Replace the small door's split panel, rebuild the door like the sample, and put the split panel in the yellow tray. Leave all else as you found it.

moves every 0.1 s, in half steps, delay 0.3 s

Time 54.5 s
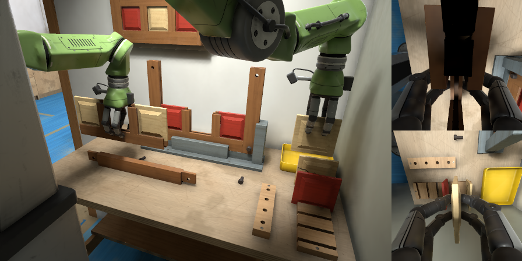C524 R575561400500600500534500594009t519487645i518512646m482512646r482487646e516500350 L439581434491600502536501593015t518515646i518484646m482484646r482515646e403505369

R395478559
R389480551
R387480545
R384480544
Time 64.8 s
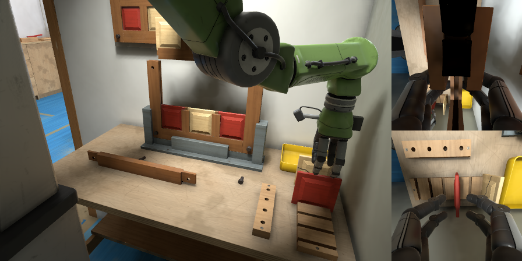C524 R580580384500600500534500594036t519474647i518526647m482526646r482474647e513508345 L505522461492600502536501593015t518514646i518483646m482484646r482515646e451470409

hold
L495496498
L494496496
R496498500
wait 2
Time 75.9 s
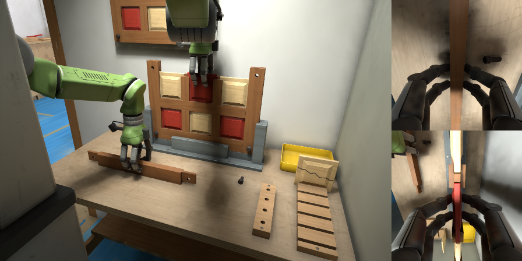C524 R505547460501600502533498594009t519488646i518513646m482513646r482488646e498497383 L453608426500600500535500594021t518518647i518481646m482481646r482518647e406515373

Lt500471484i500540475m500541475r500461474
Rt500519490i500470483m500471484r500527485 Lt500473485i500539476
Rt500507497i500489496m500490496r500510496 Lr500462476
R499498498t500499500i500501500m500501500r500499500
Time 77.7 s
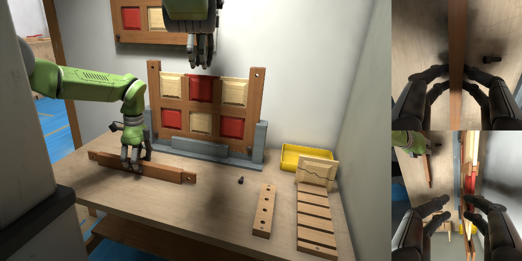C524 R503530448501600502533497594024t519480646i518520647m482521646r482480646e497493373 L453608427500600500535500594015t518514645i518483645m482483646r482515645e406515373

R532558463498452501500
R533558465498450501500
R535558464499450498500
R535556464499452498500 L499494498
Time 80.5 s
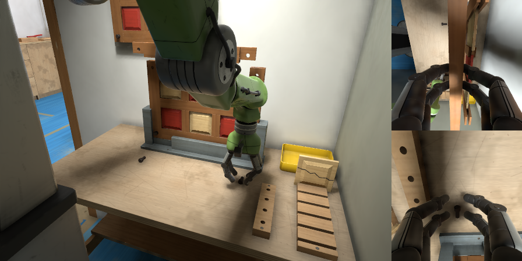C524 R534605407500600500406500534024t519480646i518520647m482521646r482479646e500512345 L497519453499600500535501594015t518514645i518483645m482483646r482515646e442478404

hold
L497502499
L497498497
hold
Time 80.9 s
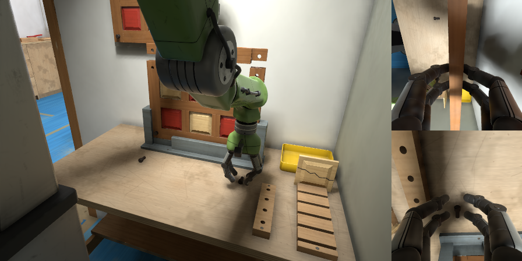C524 R534605407500600500406500534024t519480646i518520647m482521646r482479646e500512345 L505522460499600499535501594015t518514645i518483645m482483646r482515646e449475410

hold
hold
R498498501 L496498500
hold
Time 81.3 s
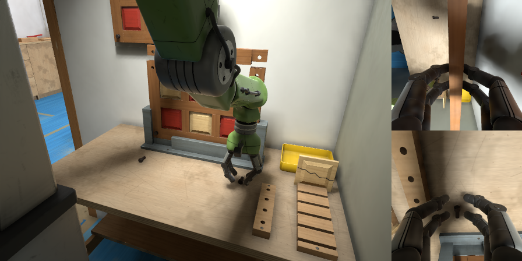C524 R534605407500600500406500534024t519480646i518520647m482521646r482479646e500512345 L505522460500600500535500594015t518514645i518483645m482483646r482515646e449475410

hold
R497498499
hold
hold
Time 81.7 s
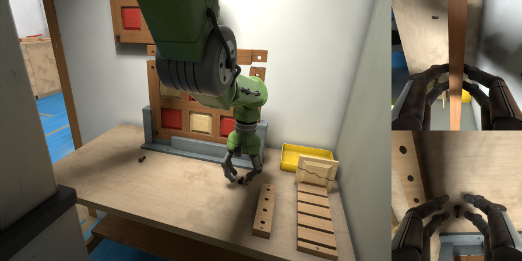C524 R534605408500600500406500534024t519480646i518520647m482521646r482479646e500512345 L505523461500600500535500594015t518514645i518483645m482483646r482515646e449475410

L496500500
L496504500498500501500
L496506500
L497508499
L497508497
L497508497
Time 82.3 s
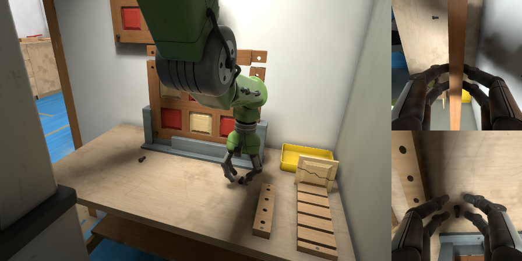C524 R534605408500600500406500534024t519480646i518520647m482521646r482479646e500512345 L505523461499600500535501594015t518514645i518483645m482483646r482515646e449475410

L497508497
L497508497
L497508499
L497508499m500540475r500464478
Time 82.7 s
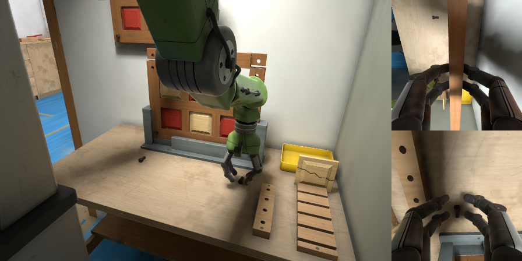C524 R534605408500600500406500534024t519480646i518520647m482521646r482479646e500512345 L505526461499600499535501594015t518514645i518483645m482483646r482515646e449476410

L497504499
hold
hold
hold
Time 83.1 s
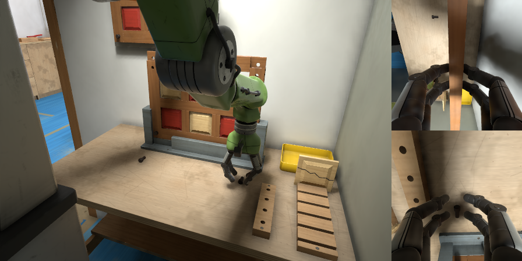C524 R534605408500600500406500534024t519480646i518520647m482521646r482479646e500512345 L505528461499600499535501594015t518514645i518483645m482483646r482515646e449478410

hold
hold
L497496497
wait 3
L497500499
L496504500
L496506500
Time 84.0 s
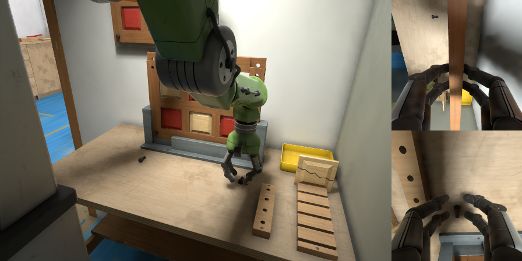C524 R534605408500600500406500534024t519480646i518520647m482521646r482479646e500512345 L505528461499600499535501594015t518514645i518483645m482483646r482515646e448478410

L497508499
L497508499
L497508499
L497510499
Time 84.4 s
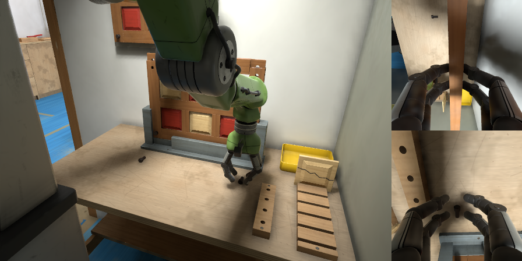C524 R534605408500600500406500534024t519480646i518520647m482521646r482479646e500512345 L505530461499600499535501594015t518514645i518483645m482483646r482515646e448479410

L497510497
L497508497
L497508497
L497508499
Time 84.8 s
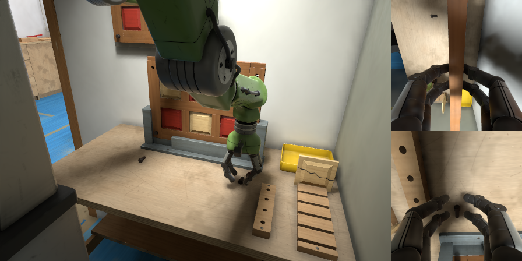C524 R534605408500600500406500534024t519480646i518520647m482521646r482479646e500512345 L505532461499600499535501594015t518514645i518483645m482483646r482515646e448479410

L497508499
L497506499
hold
hold
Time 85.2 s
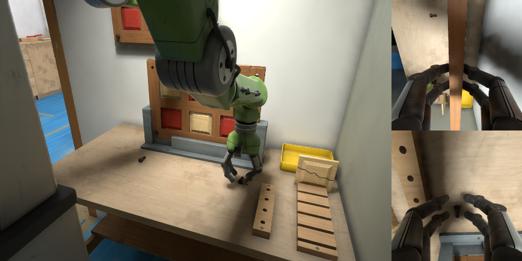C524 R534605408500600500406500534024t519480646i518520647m482521646r482479646e500512345 L505535461499600499535501594015t518514645i518483645m482483646r482515646e448481409

hold
Lt500486494i500522491m500522490r500480492
Lt500499500i500501500m500501500r500499500
Lt500501500i500499500m500499500r500501500
L497494497t500501500i500499500m500499500r500501500
L497480497t500502499i500499499m500499499r500501499
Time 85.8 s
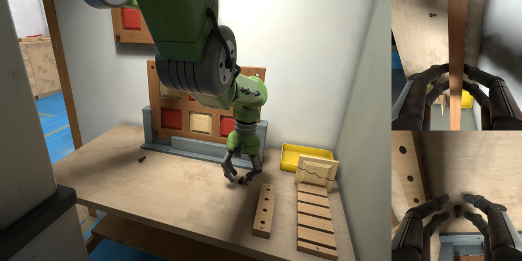C524 R534605408500600500406500534024t519480646i518520647m482521646r482479646e500512345 L505535461499600499535501594016t518515645i518483646m482483646r482515646e448481410

L497460499t500502499i500498499m500498499r500502499
L493442494t500503500m500498500r500502500
L488436486t500501500r500502500
R497498499 L473454461t500502501i500499501r500503501
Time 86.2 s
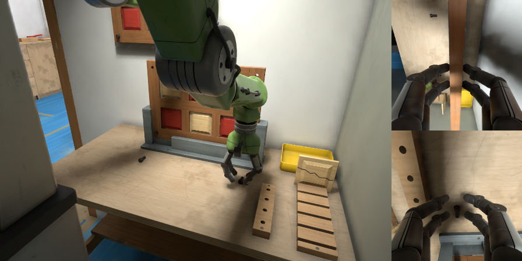C524 R534605408500600500406500534024t519480646i518520647m482521646r482479646e500512345 L505533461499600499535501594021t518518645i518480646m482480646r482518646e448480409

L459480437t500503501i500499501m500499500r500503500
L446500423500498500500i500499501m500498500r500503500
L442512422498492501500
L441530442498478501500i500499500
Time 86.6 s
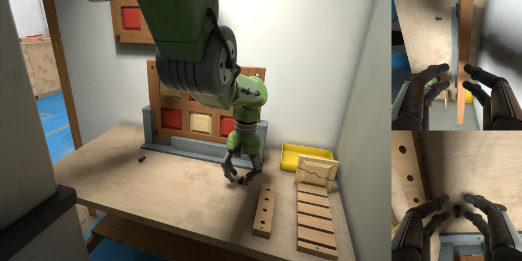C524 R534605408499600500406500534024t519480646i518520647m482521646r482479646e500512345 L501522455500600500535500594026t518520646i518478646m482479646r482520646e446478407

L445548467498464501500
Re501502502 L446562486499454503500t500501500e456538473
L448570494499450503500
L448570496498448501500
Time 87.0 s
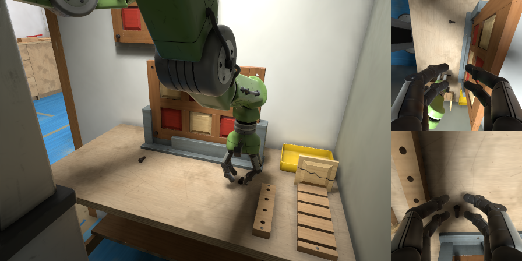C524 R533605407500600500406500534024t519480646i518520647m482521646r482479646e500512345 L489526442501600500524500597029t518522646i518477646m482477646r482522646e434486395

L448568494500448500500
L448568494500448500500
L448568494500448500500
L448568496500448500500
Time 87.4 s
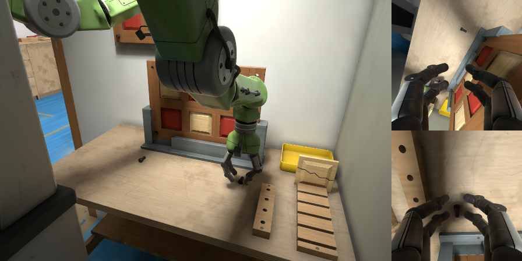C524 R534605408500600500406500534024t519480646i518520647m482521646r482479646e500512345 L478541440500600499486501599030t518523646i518477646m482477646r482523646e425496390

L450568495500448500500
L450568495500448500500
L449568497501448502500
L448566496501448502500
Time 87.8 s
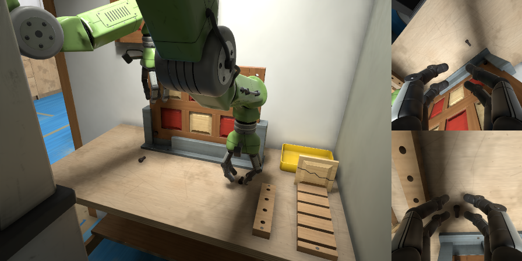C524 R533605408500600500406500534024t519480646i518520647m482521646r482479646e500512345 L467556439500600499449501586030t518523646i518477646m482477646r482523646e417505384

L450568495502448499500
L455570495502452499500
L461572495500460500500
L471574497500472500500
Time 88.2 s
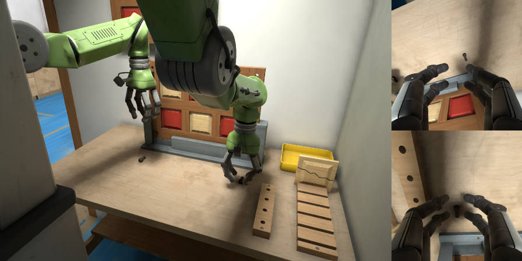C524 R533605408500600500406500534024t519480646i518520647m482521646r482479646e500512345 L455573439500600499417500556030t518523646i518477646m482477646r482523646e409512377

L482576499503482501500
L491578499
L497578497502498499500
L499564498
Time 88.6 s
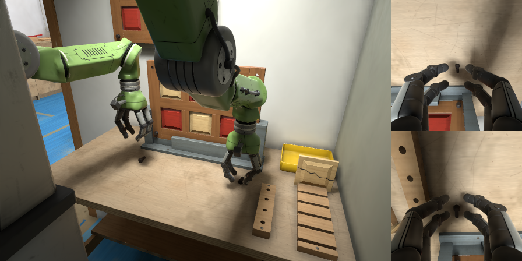C524 R533605408500600500406500534024t519480646i518520647m482521646r482479646e500512345 L449587438500600499407500537030t518523646i518477646m482477646r482523646e407514375

L499544498
L499522498
hold
L499498498500500500500
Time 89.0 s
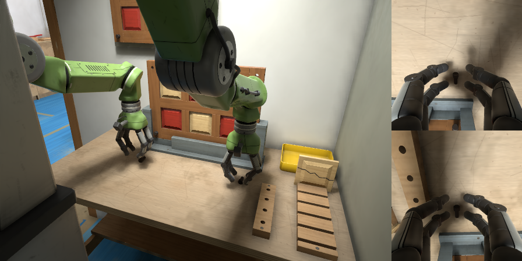C524 R533605408500600500406500534024t519480646i518520647m482521646r482479646e500512345 L449603438500600500406500535030t518523646i518477646m482477646r482523646e408516377

hold
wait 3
L500500500
hold
hold
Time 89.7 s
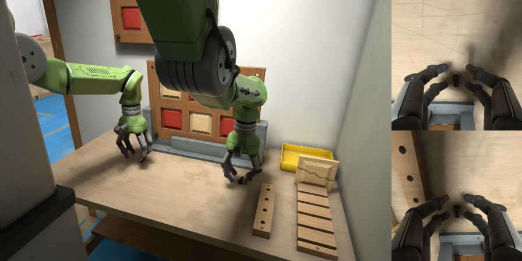C524 R533605408500600500406500534024t519480646i518520647m482521646r482479646e500512345 L449605438500600500406500535030t518523646i518477646m482477646r482523646e409516378

hold
R500510500500502500500i500498500m500499500r500501500e502512504 L502510499500496500500t500496500i500504500m500504500r500496500e501512502
R501520502t500505499i500492498m500492498r500508498 L504522500500494500500
R501522502t500501500i500498500m500498500r500502500 L504524500500496500500t500496500i500504500
R501518502t500503499i500494498m500495499r500505499 L503520501i500503499m500503499r500497499
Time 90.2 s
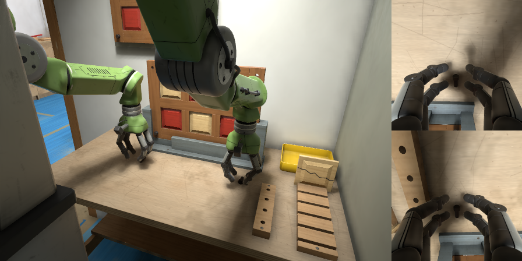C524 R533605408500600500406500534024t519480646i518520647m482521646r482479646e500512345 L449605438500600500406500535030t518523646i518477646m482477646r482523646e409516378

R497520499t500499501i500502501m500502501r500498501 L499520498t500492497i500512496m500512496r500489496
R498518496 L497518499t500499500i500502500m500501500r500499500
R499508498r500498501 L499510498t500495498i500507498m500507498r500493498
Ri500502500 Lt500504502i500495503m500495503r500505503
